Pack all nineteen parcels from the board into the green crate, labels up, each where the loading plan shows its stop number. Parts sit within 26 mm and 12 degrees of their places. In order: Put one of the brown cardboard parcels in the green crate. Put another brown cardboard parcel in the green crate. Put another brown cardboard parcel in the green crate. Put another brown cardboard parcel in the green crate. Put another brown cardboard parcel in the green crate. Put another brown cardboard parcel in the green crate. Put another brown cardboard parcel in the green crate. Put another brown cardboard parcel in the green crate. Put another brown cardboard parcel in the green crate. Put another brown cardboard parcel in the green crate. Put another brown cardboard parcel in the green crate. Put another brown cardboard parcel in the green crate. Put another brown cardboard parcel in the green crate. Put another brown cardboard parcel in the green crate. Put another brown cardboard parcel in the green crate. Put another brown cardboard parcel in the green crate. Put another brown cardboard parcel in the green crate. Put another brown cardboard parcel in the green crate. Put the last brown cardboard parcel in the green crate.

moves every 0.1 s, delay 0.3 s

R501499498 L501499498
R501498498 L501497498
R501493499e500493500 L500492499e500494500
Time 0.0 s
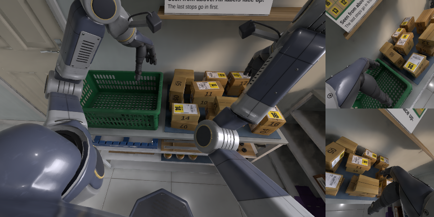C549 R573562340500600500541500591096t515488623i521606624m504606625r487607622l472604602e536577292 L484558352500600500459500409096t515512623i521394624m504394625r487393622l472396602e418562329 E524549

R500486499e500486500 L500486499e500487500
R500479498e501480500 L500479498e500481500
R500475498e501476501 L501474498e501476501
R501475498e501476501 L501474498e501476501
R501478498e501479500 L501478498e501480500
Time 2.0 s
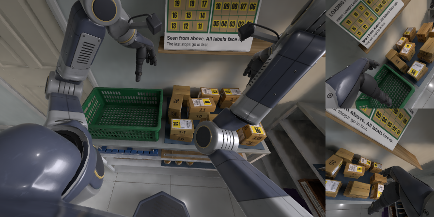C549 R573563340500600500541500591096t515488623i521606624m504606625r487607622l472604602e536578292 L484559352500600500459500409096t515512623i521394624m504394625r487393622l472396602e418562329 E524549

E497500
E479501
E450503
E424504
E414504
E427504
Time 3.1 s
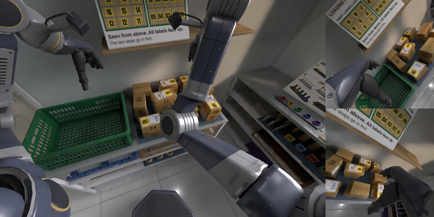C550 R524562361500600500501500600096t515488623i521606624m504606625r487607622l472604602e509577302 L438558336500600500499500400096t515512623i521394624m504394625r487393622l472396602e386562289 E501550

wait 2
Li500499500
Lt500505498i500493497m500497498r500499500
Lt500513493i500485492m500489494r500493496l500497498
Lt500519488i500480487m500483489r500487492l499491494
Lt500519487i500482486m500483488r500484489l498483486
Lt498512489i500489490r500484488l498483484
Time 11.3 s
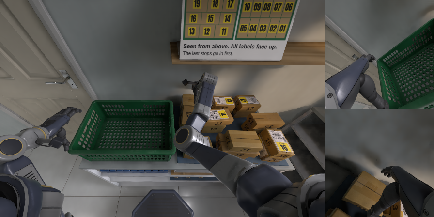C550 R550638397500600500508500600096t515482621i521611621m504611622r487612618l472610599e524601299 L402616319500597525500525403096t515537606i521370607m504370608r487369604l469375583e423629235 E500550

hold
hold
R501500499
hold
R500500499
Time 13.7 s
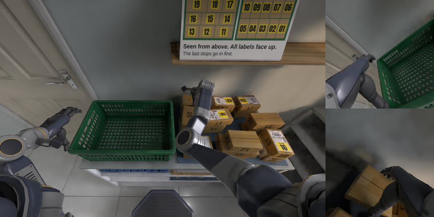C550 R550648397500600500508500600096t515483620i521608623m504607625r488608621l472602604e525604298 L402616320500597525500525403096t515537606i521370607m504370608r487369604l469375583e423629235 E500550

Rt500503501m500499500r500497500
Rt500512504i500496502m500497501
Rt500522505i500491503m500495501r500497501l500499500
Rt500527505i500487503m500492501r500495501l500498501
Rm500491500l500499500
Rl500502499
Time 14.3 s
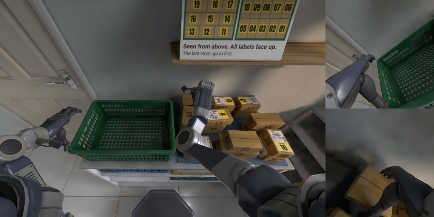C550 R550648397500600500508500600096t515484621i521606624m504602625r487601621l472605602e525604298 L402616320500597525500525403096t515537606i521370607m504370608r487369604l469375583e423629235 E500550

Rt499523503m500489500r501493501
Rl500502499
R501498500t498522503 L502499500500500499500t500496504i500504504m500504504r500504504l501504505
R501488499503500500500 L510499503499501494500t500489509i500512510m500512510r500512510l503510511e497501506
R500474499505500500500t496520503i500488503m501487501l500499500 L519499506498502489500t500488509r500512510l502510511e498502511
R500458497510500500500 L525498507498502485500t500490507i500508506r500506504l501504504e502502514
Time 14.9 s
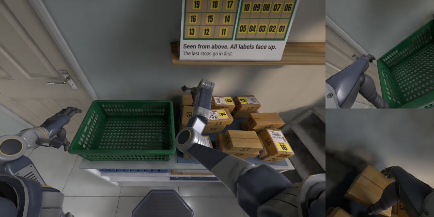C550 R550648397500600499508501600096t517488622i521605624m504603625r488603621l472606601e525603298 L403616320500597525500525403096t515536606i521370607m504370608r487369604l469375583e423629235 E500550

R499447495516500501500 L528498507498502483500t500494504i500505503m500505503r500505503l500504503e503502512
R497446490517499504500 L529498508498502482500t500500501i500501500m500501500
R493451486515498508500 L529498508498502482500t500495502i500507503m500504501
R490462482512496512500 L528499509498502482500t500502498i500501501m500501501
R487472480509494515500t495521503r501491502l500501500 L529499510498502482500t500499500
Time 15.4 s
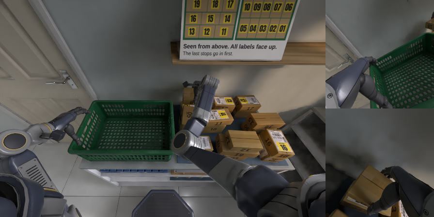C550 R550629396499598518508483598096t517487622i521605624m504604625r488603621l472605601e519605293 L415615323525595521502521402096t515522617i521383617m504383619r487382615l472387596e423629241 E500550

R485483478505494518500e493502493 L529499509498502482500t500492503i500502501m500502501
R484489478503493519500e494501494 L529499509499502482500t500501500i500499500m500500501
R483494477502492518500e496502494 L529500509499502482500t500499500i500501500m500501500
R483496477501492518500 L529500509498502483500t500504499i500498500m500499500
R483498477500492519500t497520503r500492502l500499500 L530500509498502483500i500499500
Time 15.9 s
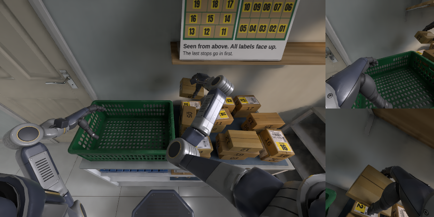C550 R542612387472590533507467594096t515487622i521605624m504604625r488603621l472606601e515607288 L431614329556582515505515401096t515518619i521387619m504385620r487384616l472390598e426630243 E500550

R484498478500493519500 L530500509498502482500t500502499
R484498478500493519500 L529500508498502482500
R483498477500492518500 L529500508498502482500
R482498477501492518500 L529501509498502483500
R482499478501492518500e493501491 L530501509498502483500
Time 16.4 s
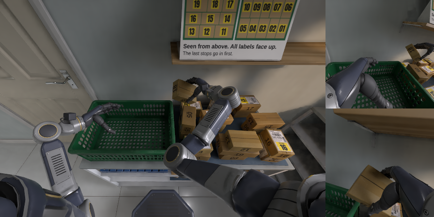C550 R531610375440574529505467594096t515487622i521605624m504604625r487604621l472605601e513610283 L448614334580559510505510401096t515521618i521385619m504385620r487384616l472390598e432632244 E500550

R483498478500492518500t497519503r501492502l500501500e492500492 L530500509498502482500
R482498478500492518500e492500491 L530501509498502482500
R482498478501493518500 L530501509498502482500
R482499478501493518500 L530501508498501483500
R482500478499492518500 L528501507498501484500
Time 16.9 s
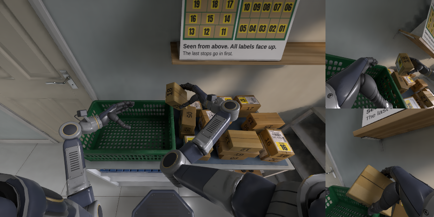C550 R520608363415549519502467594096t515487622i521605624m504604625r487604622l472606601e510611277 L465613340595530504502504400096t515522617i521385619m504385620r487384616l472389598e438633243 E500550

R482501478497492518500 L525500506499501486500
R483503480495494517500t498518503i499487503l500499500 L515500504500501492500
R484505482492495516500 L505500501500500497500
R486508485488496513500
R490511488485497509500e491495493
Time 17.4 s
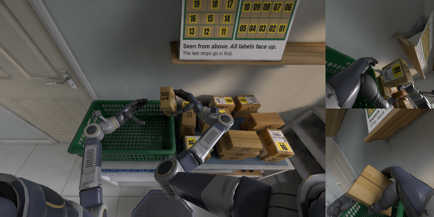C550 R510608351402518507501469595096t515487622i521605624m504604625r488604622l472606601e504611269 L480613344600501500500501400096t515522617i521385619m504385620r487384616l472389598e440633243 E500550

R495512493484498505500
R498510497485499503500
R500506498491500501500
R501501498497500500500
R501499499t499517503l500501500
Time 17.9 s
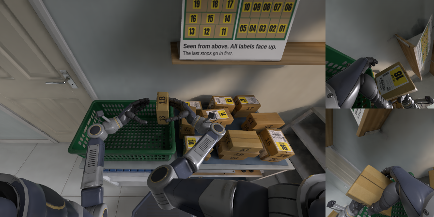C550 R504612345400500500500494600096t515487622i521605624m504604625r488604622l472605601e501609266 L480613344600500500500501400096t515522617i521385619m504385620r487384616l472389598e441633243 E500550

hold
L503499499
L513499499
L524499499
L530499498
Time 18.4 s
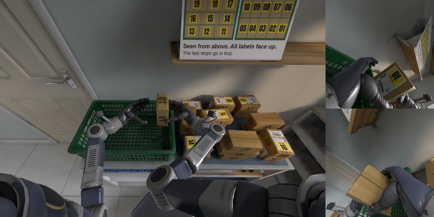C550 R504613345400500500500500600096t515487622i521605624m504603625r488603622l472606601e501609265 L480613344600500500500501400096t515522617i521385619m504385620r487384616l472389597e441633243 E500550

L528499498
L516499498
L505500499
hold
Lt500497502i500505503m500504503r500503502l500509506
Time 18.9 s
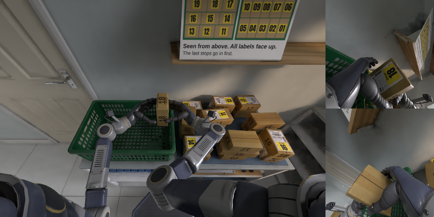C550 R504613345400500500500500600096t515487622i521605624m504603625r488603622l472606601e500609265 L492613344600500500500501400096t515522617i521385619m504385620r487384616l472389597e442633242 E500550

Lt500496503i500506504m500505503r500504503l500510507
L501499498i500506503m500505503r500504503
Li500508504m500506503r500505503l500504502
Lt500494503i500507503m500505502r500505503l500503502
Li500501500m500505501r500506502
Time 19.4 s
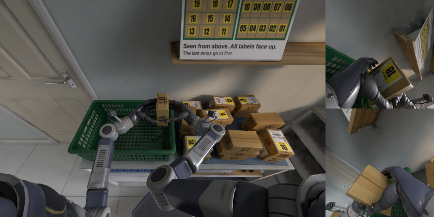C550 R504613345400500500500500600096t515487622i521605624m504603625r488603622l472606601e501609265 L492613344600500500500501400096t515519620i521389622m504388623r487387618l472398603e442633242 E500550

Lt500494502m500505500r500505501l500499500
Lt501497501i500499499m500506500r500505501l500504502
Lt500494502i500504502m500502501r500506500l500499499
Lt500484504i500509503m500504501
Lt500473505i500514504m500507501r500503501
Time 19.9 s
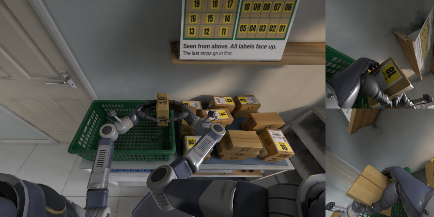C550 R504613345400500500500500600096t515486622i520604624m504603625r488603622l472606601e501609265 L492613344600500500500501400096t515514622i521393624m504395625r488395621l472401605e442633242 E500550

Lt500471505i500515504m500508501r500505501
Lm500509501
Ri501487503m500487501 Lr500505501
Lr500506501
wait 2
Rt499509502i500494502m500494501r500497501
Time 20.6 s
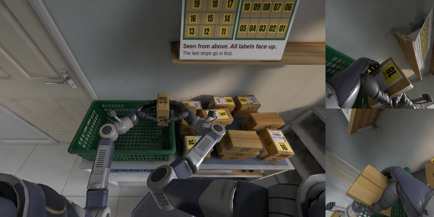C550 R504613345400500500500500600096t516486622i521604624m504603626r488603622l472606601e501609266 L492613344600500500500501400096t515512623i521394624m504396625r487396621l473404606e442633242 E500550

Rt499500500i500500501m500499500r500500501
Rt500499500i500501500m500501500r500501500l500502499
Rt500498499i500501500m500503500r500502500l500503498
Rt500498500i500501500m500504499r500504498l500504497
Rt501497498i501508496m500508496r500508496l500507495
Rt500494495i501511493m500510494r500509495l500507494 Lt499473504
Rt500495496i501510493m500507496l500505496
Rt499499499i501508494r500504498
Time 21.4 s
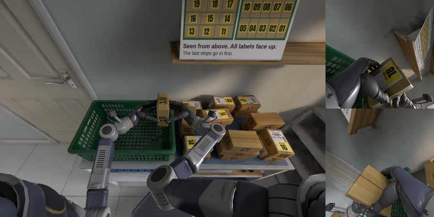C550 R504613345400500500500500600096t515481621i520609623m504607625r487607621l472608600e501609266 L492613344600500500500501400096t515512623i521394624m504396625r487396621l473404606e443633242 E500550

Rt500502501i500501498l499501500
Ri500497502
Ri500495503l500499500
L500499499
Rt500501500 Li499514504r501507502
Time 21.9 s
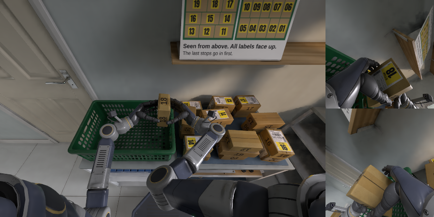C550 R504613345400500500500500600096t515478618i521619617m503615620r487615617l472613596e501609265 L493613344600500500500501400096t514512623i521395624m504396625r487396621l473404606e442633242 E500550

Rl500500501
R507500499 L495499499
R519500498 L484499499
R533499498500500498500e521514511 L478503501500500504500t501472505r501505501
R544499497501501495500e536526505 L480510504501500511500e482498509
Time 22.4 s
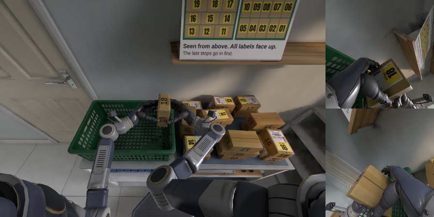C550 R504613345400500500500500600096t515480618i521614619m503615620r487615617l472612596e501609266 L492613344600500500500501400096t514513623i521395625m504396625r487396621l473403606e442633242 E500550

R546499494501501491500l500501499e543531497 L484515507501500517500e477497511
R540498490502502487500e541528491 L486516507500500519500
R533497488502502484500e537523488 L489516507500500519500t502471505i500512503m501507501r500505501
R530497488502502482500e536518490 L489517507500500519500
R530498489503503482500e530512496 L489517507500499519500
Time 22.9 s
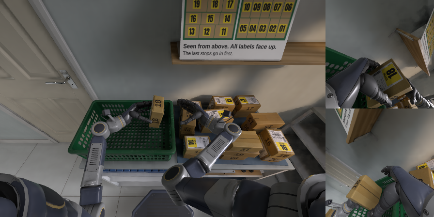C550 R524614343401511501501499600096t515480618i521614619m503615620r487615617l472612597e519622266 L482619347598518500500501400096t514513623i521396625m504397625r488397621l473403606e434632246 E500550

R530499489503503482500e525508500 L489517508500499519500
R530499488502502482500e521505504 L489517508500500519500
R530498488502502482500e520503506 L490517507500500519500
R530498489503502482500e518501507 L490517507501499519500
R530498489503502482500e517501506 L490517508501499519500
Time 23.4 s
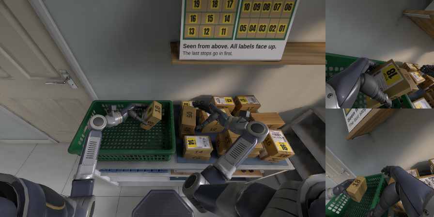C550 R541614338410543507504493600096t515480618i521614619m503615620r487615617l472613596e534628265 L475630352586552501500501400096t514513623i521396625m504397626r487397621l473403606e425630252 E500550

R529498489502502482500e516500506 L490518508500500519500
R529499488502502482500e516501505 L490518507500500519500
R529499489503502482500e514500504 L490518507501499519500i499510503
R529499489503502482500 L490518507501499519500
R529499489502502482500 L491518507500500519500
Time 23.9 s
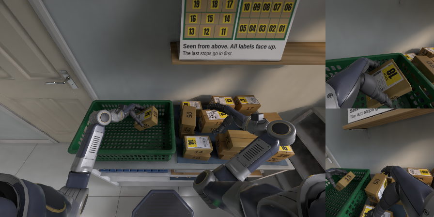C550 R558615332430571512505487599096t515480618i521614619m503615620r487615617l472613596e544629267 L469641356562579501500501400096t514513623i521396625m504397626r487397621l473403606e419627258 E500550

R528500488502503482500 L491518508500500519500
R528500489502503481500 L491518508500499519500
R529500489502502481500 L490519507500499519500
R529500488502502482500 L491518507500500518500
R528500488503502482500 L492517507501500517500
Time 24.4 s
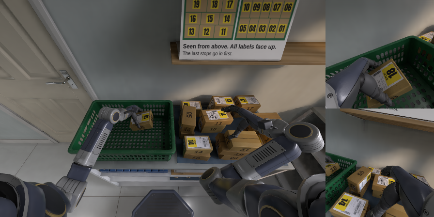C550 R575615327459589519504481598096t515480618i521614619m503615620r487615617l472613596e549629269 L462653361530595502501502400096t515513623i521396625m504396626r487397621l473402606e417624264 E500550

R527500489503502482500 L494512504501500512500
R525501490502502484500 L497505501500500506500
R518500492501502488500
hold
Lt499472504m501507500
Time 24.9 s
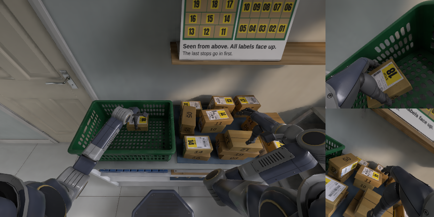C550 R591616322492597524500476597096t515480618i521614619m503615620r487615617l472613596e552630267 L457662365502600502501502400096t515513623i521396625m504396626r487397621l473402606e418623269 E500550

hold
R500500499
hold
hold
L499498499
hold
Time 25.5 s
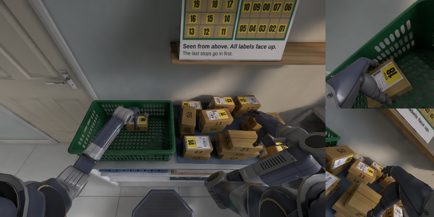C550 R595616321500597524500476597096t515480618i521614619m503615620r487615617l472613596e552630266 L457662365502600502501502400096t515512623i521395624m504396625r487396621l472402606e418623269 E500550

Lt498473504i500512503m501508500r501506502
R500499499
hold
L500500499
L500505498501500498500i499510503r500504501
L500511497500500496500
L500515498500500497500
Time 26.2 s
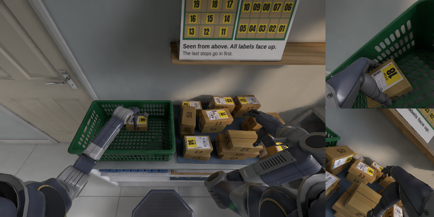C550 R595616321500597524500476597096t515480618i521614619m503615620r487615617l472613596e552630266 L457662365502600502501502400096t514513623i521396625m504396625r488396622l472402606e418623269 E500550

L499515499
L499512499
L500508499
L501504499
hold
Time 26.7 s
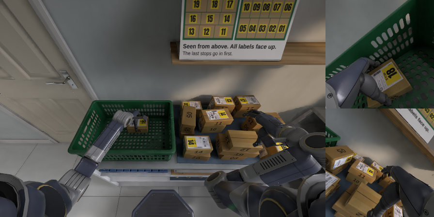C550 R595616321500597524500476597096t515480618i521614619m503615620r487615617l472613596e552630266 L457669365506600502501502400096t514512623i521395625m504396625r488396622l472402606e419625266 E500550

hold
hold
Lt501472504m500508501
L499500499
Le496498503
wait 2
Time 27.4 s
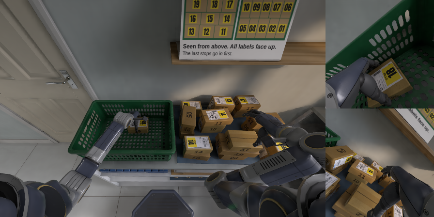C550 R595616321500597524500476597096t515480618i521614619m503615620r487615617l472613596e552630266 L457670365506600503501503400096t514512623i521395624m504396625r487396622l472402606e420625266 E500550

L500500499
Lt499480504i500509503m500507501r500504501
Lt500493502i500503501m500502500r500501500l500499500
Lt500501500i500499500m500499500r500499500
Lt500501500i500498499m500498500r500498499l500498499
Lt500502499i500496498m500496499r500496499l500497499
Lt500502499i500495498m500495498r500495498l500497498
Lt500506497i500495497m500495497r500495497l501495497
